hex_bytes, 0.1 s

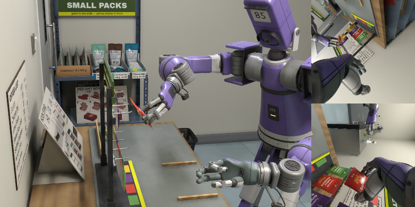R -28 458 1269, -84 52 -16, 19 0 -98, 64, tips 15 8 124, 24 87 125, 6 88 125, -10 41 63. L 145 505 906, -81 -11 -57, 58 -11 -81, 40, tips 15 -19 125, 24 -74 125, 7 -74 125, -10 -40 66. Base. Camera 757, 1 31 95, 100 -2 0

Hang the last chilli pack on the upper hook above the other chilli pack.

7ED7FE84F80F7B281F5B9800800800800800800800800800800800800800800800800800800947800800800800800800800800800800800800800800800
